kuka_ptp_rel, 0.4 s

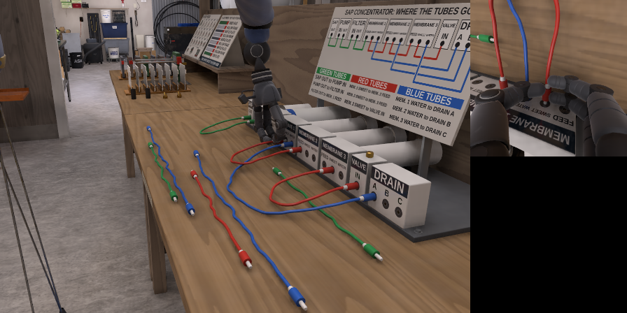R joints 91 37 -118 90 -75 -11 65, 808 -373 37, 4 -29 -96, 20 94 -28, 4, tips 0 -17 159, 15 7 161, -15 11 160. Torso joints 832. Base. Camera 63 -1278 391, 53 79 -32, 83 -56 0

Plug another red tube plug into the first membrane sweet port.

PTP_REL {A1 0.41, A2 -0.97, A3 -0.79, A4 -2.71, A5 0.83, A6 1.35, A7 -1.78}
GRIP(0.0)
SET_thumb({thumb_x 0.0, thumb_y 3.8, thumb_z -3.6})
SET_index({index_x 0.0, index_y -3.9, index_z -2.6})
SET_middle({middle_x 0.0, middle_y -3.3, middle_z -1.8})
SET_torso({t1 -0.8})
